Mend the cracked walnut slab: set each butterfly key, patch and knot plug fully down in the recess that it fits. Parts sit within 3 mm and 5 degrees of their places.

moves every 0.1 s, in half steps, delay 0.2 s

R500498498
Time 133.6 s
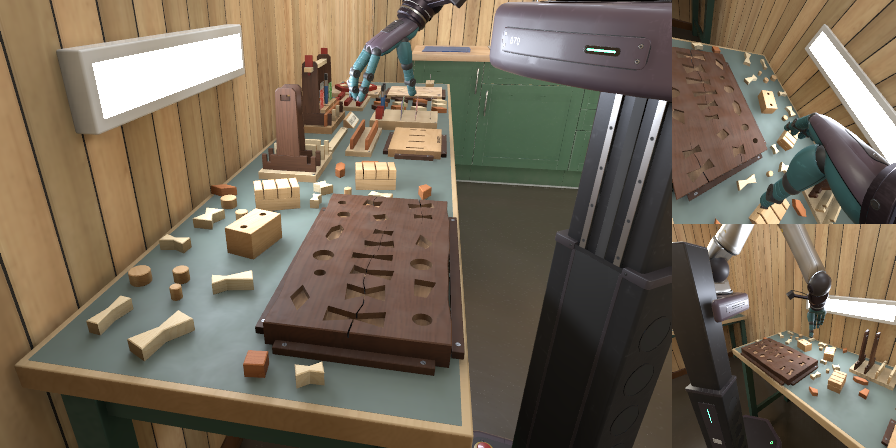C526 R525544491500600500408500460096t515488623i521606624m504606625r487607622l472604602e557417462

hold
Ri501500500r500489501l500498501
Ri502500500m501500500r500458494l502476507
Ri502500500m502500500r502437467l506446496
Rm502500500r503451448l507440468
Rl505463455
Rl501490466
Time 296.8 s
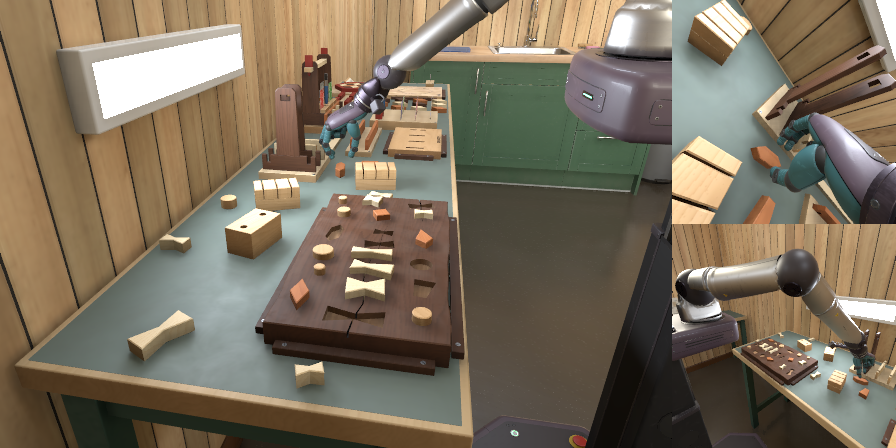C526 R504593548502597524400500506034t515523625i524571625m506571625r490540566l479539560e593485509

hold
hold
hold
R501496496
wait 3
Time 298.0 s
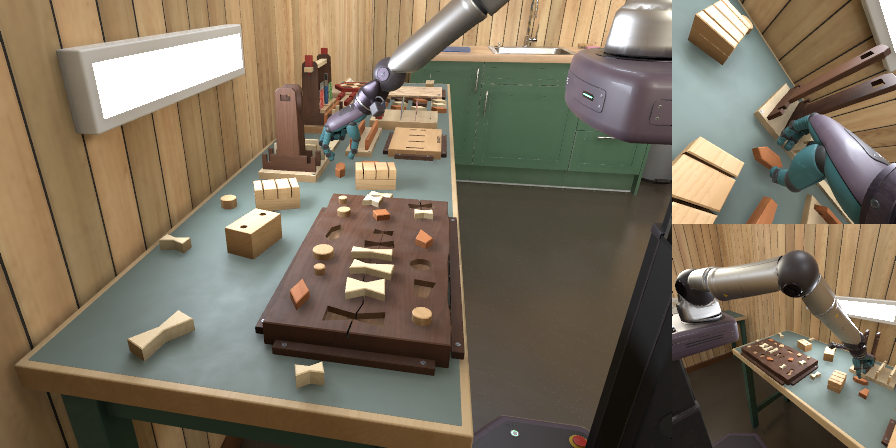C526 R504595547502597524400500506034t515523625i524571625m506571625r490540566l479539560e592486509

R500526498t500502500i500497500m500498500r499500500
Rt500505499m500497500
Rt500499500i501500500m500501500
Ri500500501m500500501
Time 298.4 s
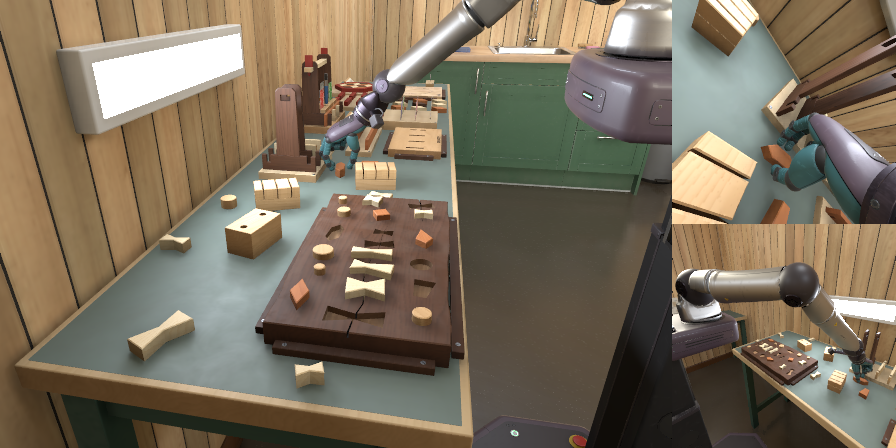C526 R503601548502597524400500506029t515526624i523570625m506570625r490540566l479539559e591492509

Rt500503500i500495500m500496500
Rt500503500
Rt500504501m500495500
Rt500503499i499497499m500498499
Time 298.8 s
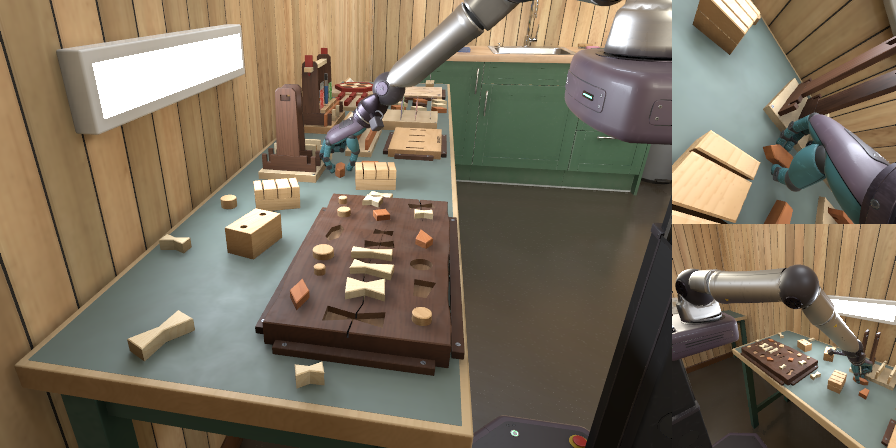C526 R503602548501597524400500506027t515526624i524568626m506568626r490540566l479539560e591492509

Rt501509497i499495498m500496498r500501498l500501498
Rt501513495i499493498m500495497r501500497l501500497
Rt501513496m500495498l501501497
Rr500500497l501501497
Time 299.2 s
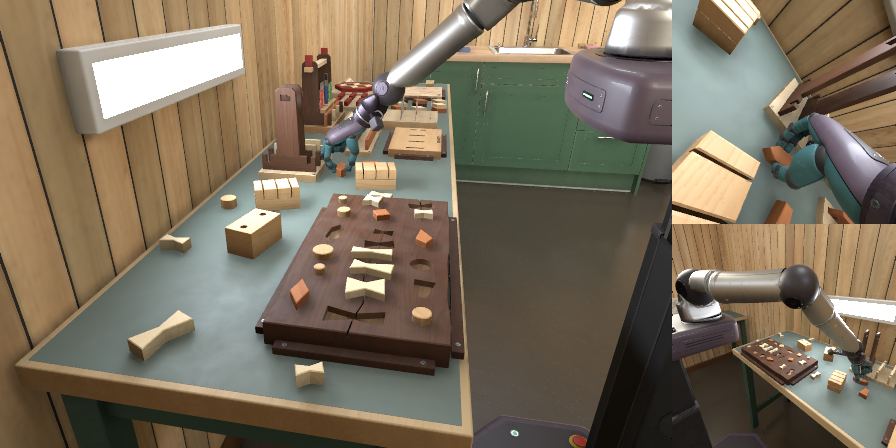C526 R503602547502597524400500506021t515529624i524564625m506565625r490540565l478539559e591492509

Rt501513497i499493498m500494498r500500497
Rr500500497l500500498
Rr500500497l500500498
Rl500500498
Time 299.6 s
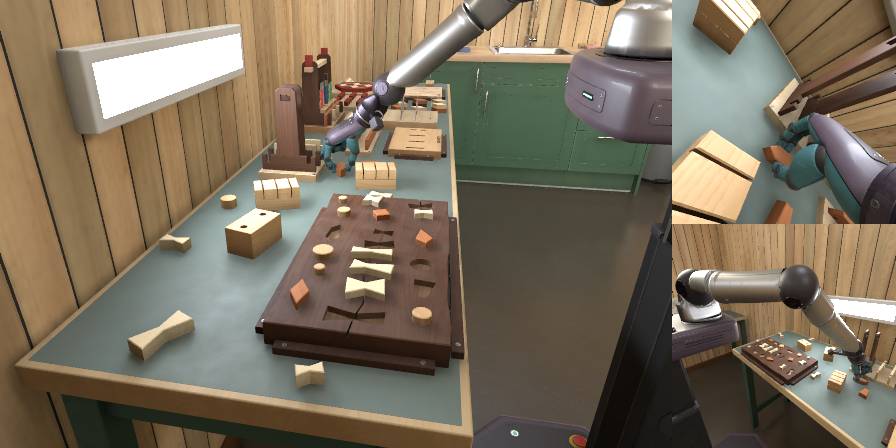C526 R503602547502597524400500506020t515530623i524564625m506565625r490540561l479540555e591492509

Rr500501497l500501498
R501488496
R501470494
R500448477t501512496r499501499l500501499
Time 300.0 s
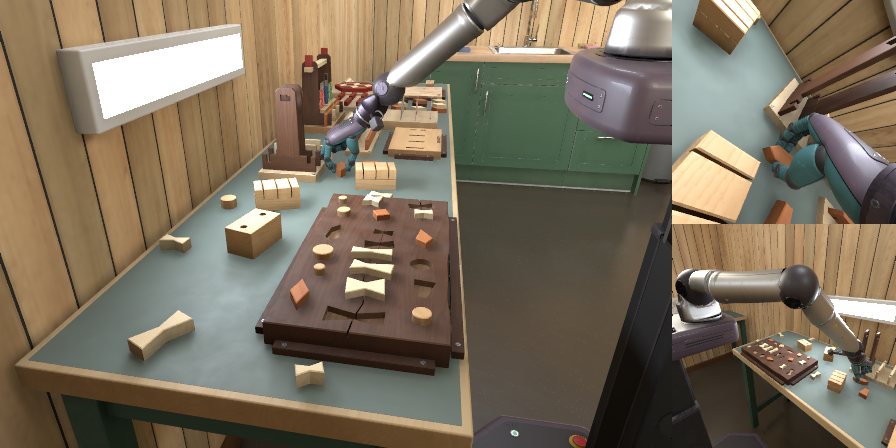C526 R503602547502597524400500506019t515530624i524564625m507565625r490541558l479541552e591492509

R498428452500504502500
R497426417498506500500
R496436387498510500500m499494498r500502499
R497452369498510500500
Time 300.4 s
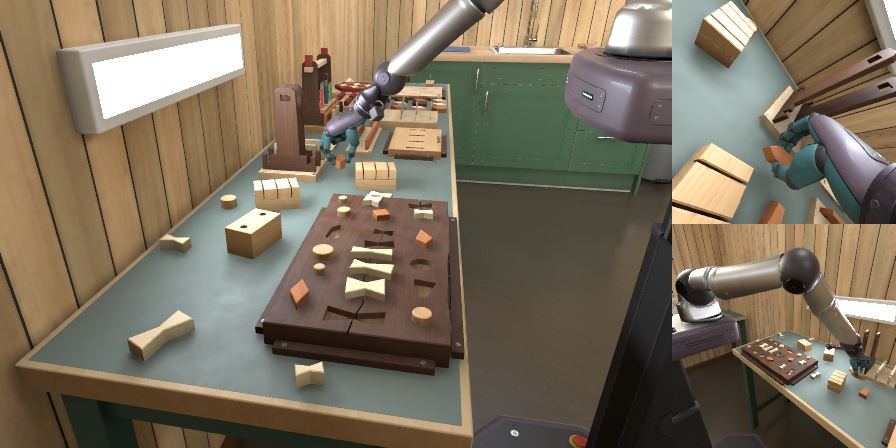C526 R503594543501597524400499507019t515530623i524564625m507565625r490542556l478542551e590484508

R499464361500512500500
R499472361500512500500
R499478359500512498500
R497484359500512498500
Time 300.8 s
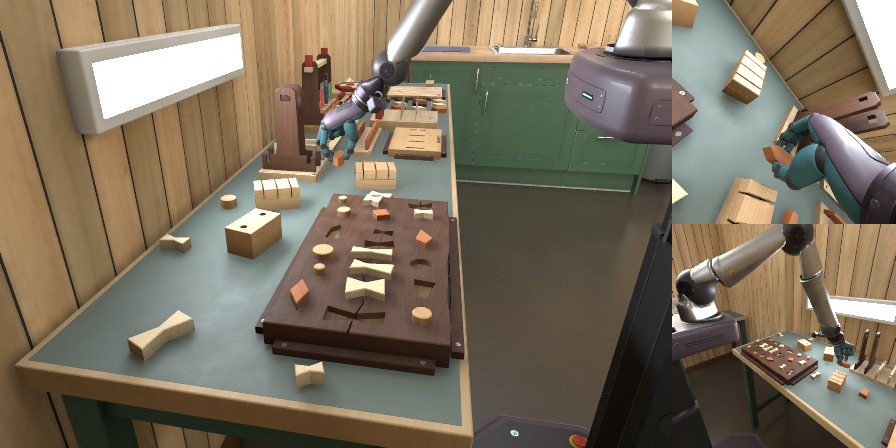C526 R502586522502597523401499512019t515530623i524564625m506565625r490543556l478542551e571460495

R498488357502510499500
R496490356502510500500
R496492354500510500500
R496492354500510500500e441482367
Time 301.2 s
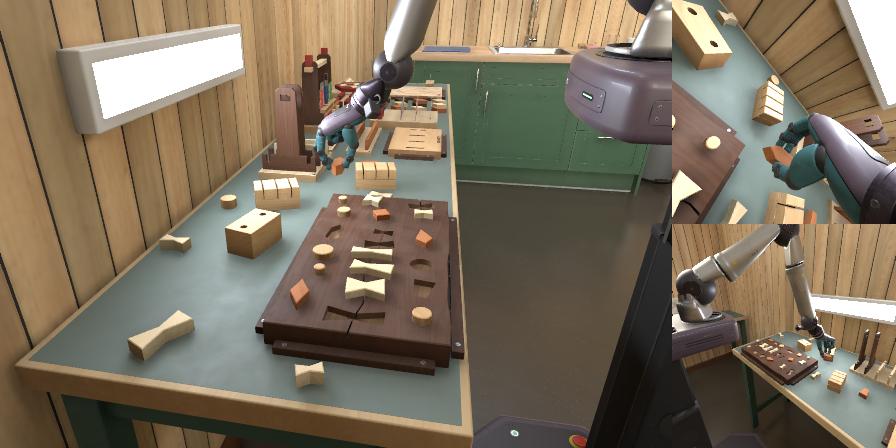C526 R501584499504597523402500519019t515530623i524564625m506565625r490543556l478542551e552450473

R496496354500510498500e450486365
R496498354500510498500e457492361
R498500357500510498500
R497504359500510500500
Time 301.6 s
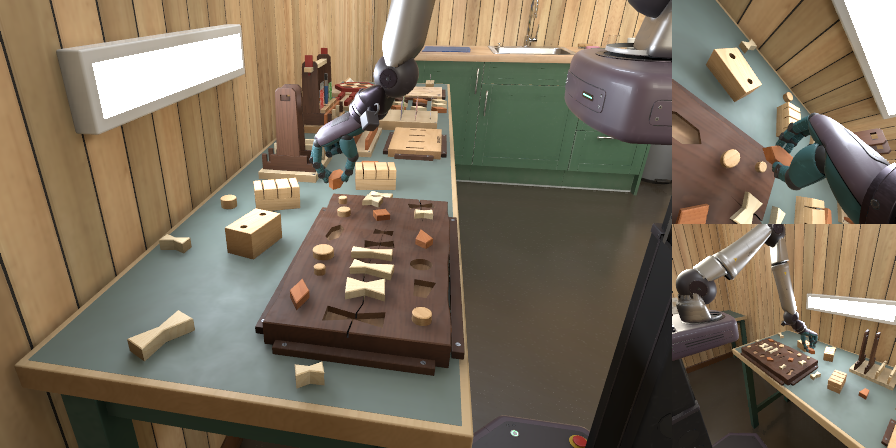C526 R500583475505597523403499524019t515530623i524564625m506565625r490543556l478542551e541446451

R498508363500510500500
R497516382500508500500
R498522411
R499526446500504500500
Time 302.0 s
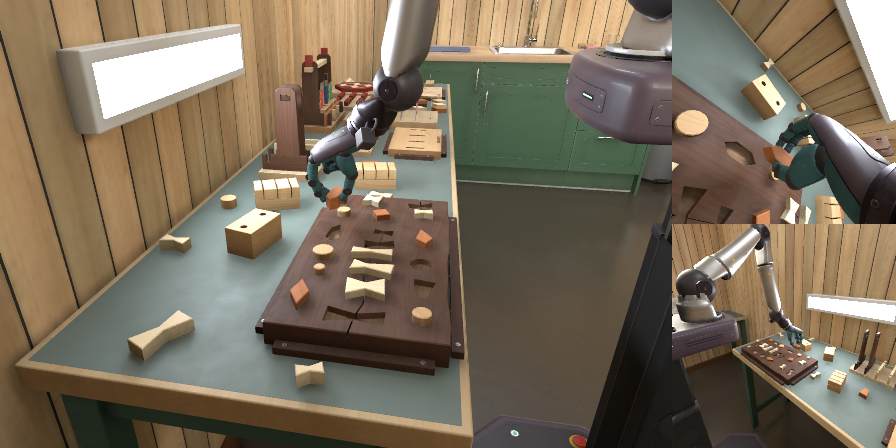C526 R499583452507597523404500530019t515530623i524564625m506565625r490543556l478542551e536446428

R501522473
R502516492
R502508499
hold
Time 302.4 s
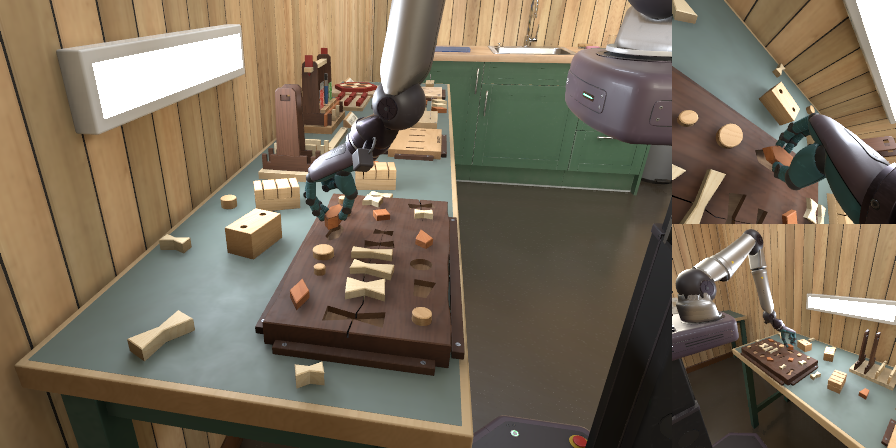C526 R499587443507597523405500532019t515530623i524564625m506565625r490543556l478542551e534450415

hold
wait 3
R503498505
R502500507
hold
